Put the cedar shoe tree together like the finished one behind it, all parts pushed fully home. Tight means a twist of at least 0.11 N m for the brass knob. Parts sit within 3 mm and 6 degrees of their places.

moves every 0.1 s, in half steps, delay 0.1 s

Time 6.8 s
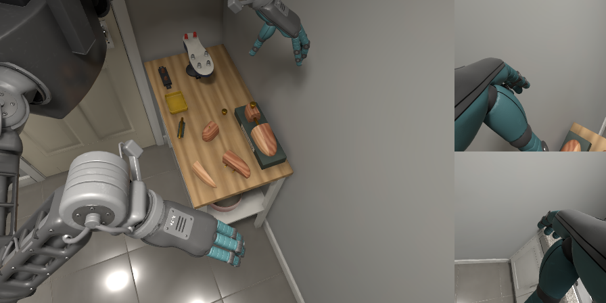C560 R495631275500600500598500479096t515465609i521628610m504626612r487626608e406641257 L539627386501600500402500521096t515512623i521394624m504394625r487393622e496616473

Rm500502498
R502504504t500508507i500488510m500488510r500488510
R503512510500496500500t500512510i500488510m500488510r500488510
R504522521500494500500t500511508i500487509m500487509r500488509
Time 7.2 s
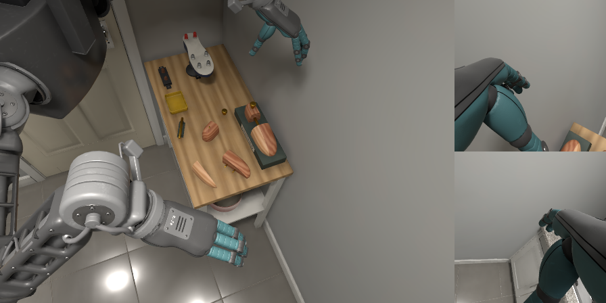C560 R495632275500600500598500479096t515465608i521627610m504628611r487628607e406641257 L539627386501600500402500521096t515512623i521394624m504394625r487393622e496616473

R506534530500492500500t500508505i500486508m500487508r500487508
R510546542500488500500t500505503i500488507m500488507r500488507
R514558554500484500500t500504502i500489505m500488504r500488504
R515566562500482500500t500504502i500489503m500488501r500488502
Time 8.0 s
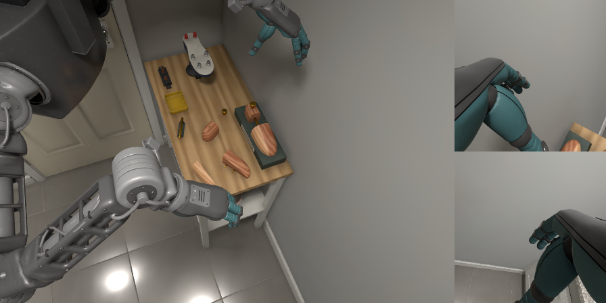C560 R500654296500600499600500501096t515484621i521597625m504596625r487595621e406651259 L539627386501600501402500521096t515512623i521394624m504394625r487393622e496616473

R518576571500478500500t500511502
R516576571500478500500t500508501
R517576570500480500500t500506500
R517576570501480497500t500502500i500499500
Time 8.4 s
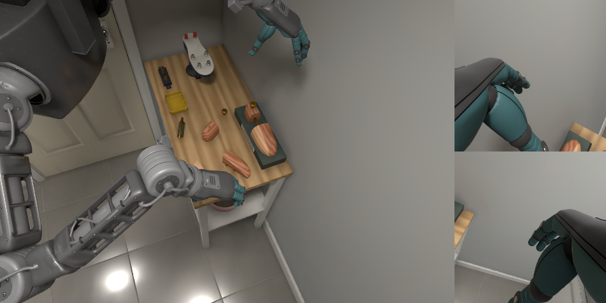C560 R504671311500600499599501516080t515497624i521592625m504592625r487593622e410660264 L539627386501600501402500521096t515512623i521394624m504394625r487393622e496616473

R517576570501480497500t500507501i500495501m500498501
R517576570500480500500t500502500i500500501m500500501
R518576571500480500500i500501500m500501500
R517576570500478500500
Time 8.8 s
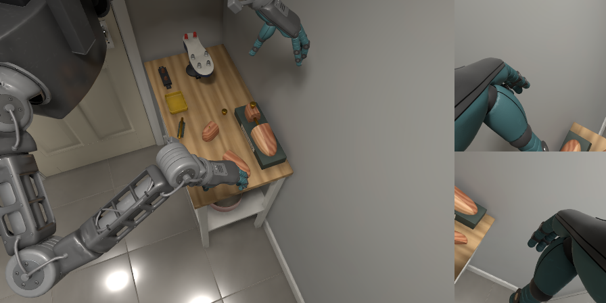C560 R508688327500600499595500531073t515503625i521590626m504591626r487593622e415669270 L539627386501600501402500521096t515512623i521394624m504394625r487393622e496616473

R516576568500478500500
R519576569499480498500i500501500
R518576571501480497500
R517576570502480499500
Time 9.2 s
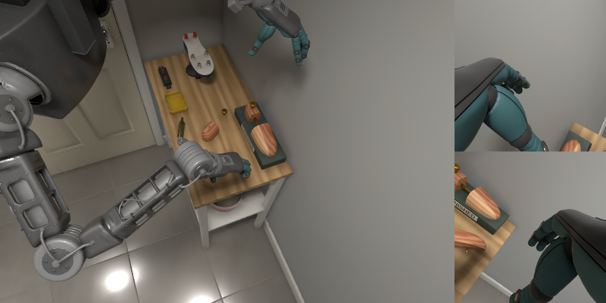C560 R512705342500600499589500546076t515502624i521592625m504592625r487593622e420677279 L539627386501600501402500521096t515512623i521394624m504394625r487393622e496616473

R516576568500480500500
R517576570500480500500
R517576570500480500500
R517574570499480498500
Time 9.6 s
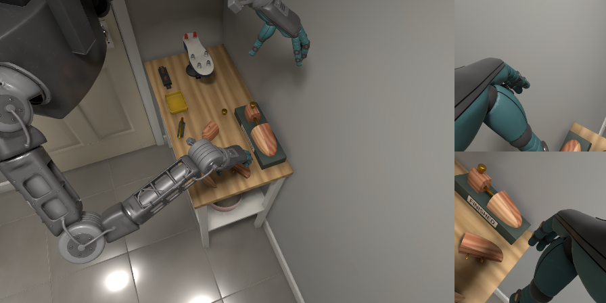C560 R516722357500600499580501559076t515502624i521592626m504593625r487593622e426684289 L539627386501600501402500521096t515512623i521394624m504394625r487393622e496616473

R517574570501478497500
R518574567502480499500
R517570565500482500500
R515564560499482498500
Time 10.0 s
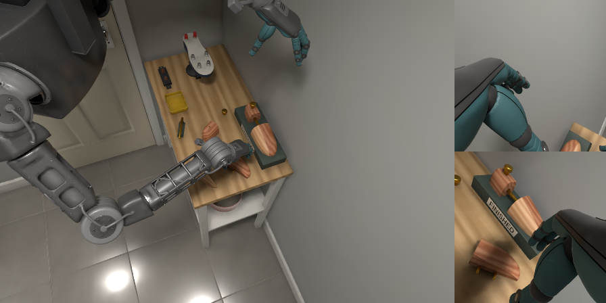C560 R520739372500600499570500571076t515502624i521592626m504593625r487593622e432688301 L539627386501600501402500521096t515512623i521394624m504394625r487393622e496616473

R512558550499486498500
R510550538500490500500
R508542529502492499500
R505534518502494499500
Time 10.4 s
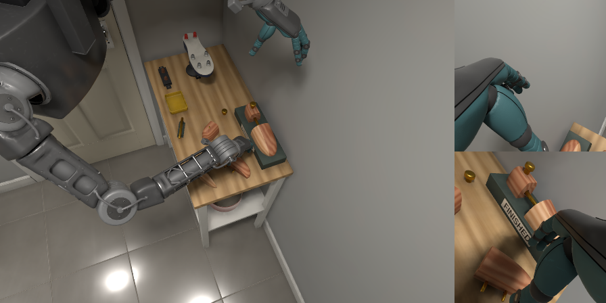C560 R523752384500600499562501579076t515502624i521592626m504593625r487593622e438689313 L539627386501600501402500521096t515512623i521394624m504394625r487393622e496616473

R502526508500496500500
R502516504
hold
hold
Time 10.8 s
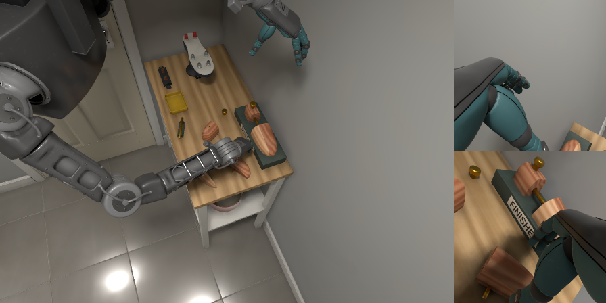C560 R524758386500600499559500581076t515502624i521592626m504593625r487593622e439689317 L539627386501600501402500521096t515512623i521394624m504394625r487393622e496616473

hold
R500506500
R498516501
R496528502
R496538502500502500500
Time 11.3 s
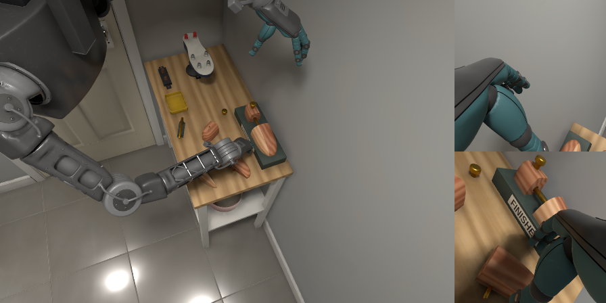C560 R524759387500600499559500581076t515502624i521592626m504593625r487593622e439690318 L539627386501600500402501521096t515512623i521394624m504394625r487393622e496616473

R497542504
R499538503
R500532500
R500526500
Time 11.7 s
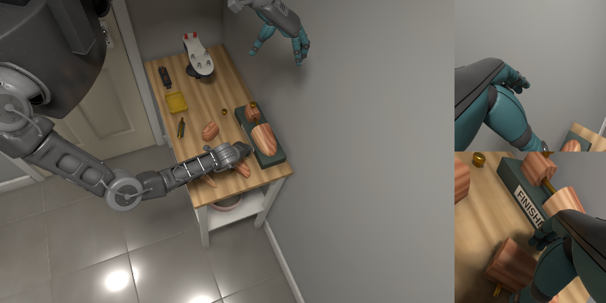C560 R523768387500600499560500580076t515502624i521592626m504593625r487593622e439691322 L539627386501600501402500521096t515512623i521394624m504394625r487393622e496616473

R500518500
R500512500
hold
hold
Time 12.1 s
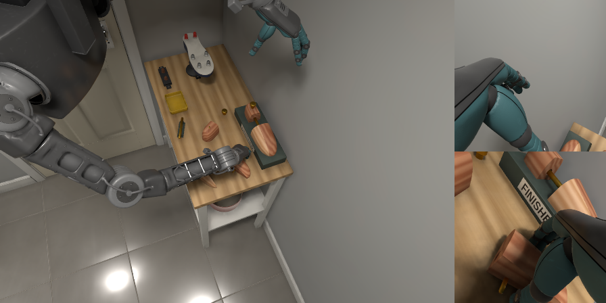C560 R523772387500600499560500580076t515502624i521592626m504593625r487593622e439691325 L539627386501600500402501521096t515512623i521394624m504394625r487393622e496616473

R500500500
hold
Rt500505500i500496500m500495500r500495500
hold
Rt500505500i500496500m500495500r500495500
Rt500504500i500496500m500495500r500495500
